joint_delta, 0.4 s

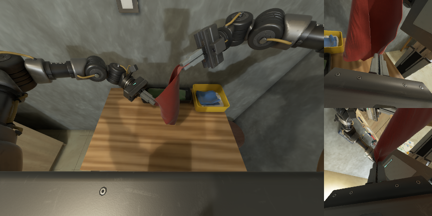R joints 107 43 -103 106 -4 62 -151, 422 -70 403, -54 81 -25, -32 -47 -82, 2. L joints 90 36 -107 103 -18 50 64, 425 38 219, -50 -80 -32, -86 52 5, 2. Torso joints 717. Base. Head 0 55. Camera 122 0 602, 57 0 -82, 0 -100 0

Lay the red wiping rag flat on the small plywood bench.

R475569515537489465616498 L562501507534445455567498 T502 B500500500
